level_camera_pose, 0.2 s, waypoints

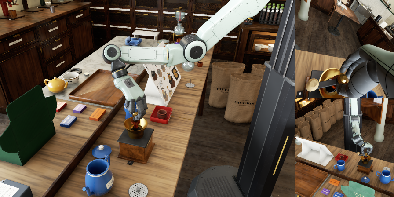R -54 596 872, -1 100 0, 66 0 -75, 31, tips 20 31 149, 31 81 150, 8 81 150, -13 49 80. Base. Camera 817, 0 52 86, 100 0 0
R487649468499600500566500425031t500500500i500500500m500500500r500500500 B500500500

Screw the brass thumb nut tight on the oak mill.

R487649468499600500565501424021t500506500i500495500m500495500
